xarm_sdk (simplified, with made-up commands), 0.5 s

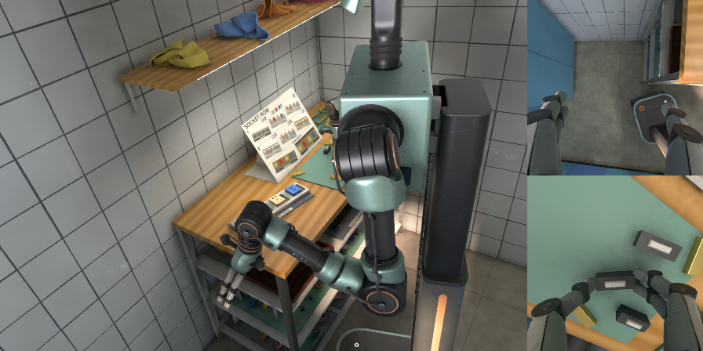R 276 -695 32, 0 0 -100, 26 -97 0, 49, tips 0 -33 145, 12 33 146, -12 33 146. L 385 247 217, 29 0 -96, -35 -93 -11, 126, tips 0 75 145, 12 -74 147, -12 -74 147. Base. Camera 19 855 1011, 32 -77 -56, -95 -29 -15
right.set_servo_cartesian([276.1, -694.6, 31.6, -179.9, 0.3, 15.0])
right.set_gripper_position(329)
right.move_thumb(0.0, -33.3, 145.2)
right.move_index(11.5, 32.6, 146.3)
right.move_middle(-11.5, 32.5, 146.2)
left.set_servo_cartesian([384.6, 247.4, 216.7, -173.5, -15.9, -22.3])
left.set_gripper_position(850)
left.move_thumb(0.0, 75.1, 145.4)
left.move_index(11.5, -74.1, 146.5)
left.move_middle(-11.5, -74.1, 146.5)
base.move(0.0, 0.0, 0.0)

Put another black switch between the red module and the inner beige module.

right.set_servo_cartesian([283.7, -680.9, 68.6, -179.9, 0.3, 16.0])
right.set_gripper_position(229)
right.move_thumb(0.0, -24.0, 144.0)
right.move_index(11.5, 24.7, 145.6)
right.move_middle(-11.5, 25.6, 145.3)
left.set_servo_cartesian([384.7, 247.4, 216.6, -173.6, -15.9, -22.3])
base.move(0.1, 0.0, 0.0)
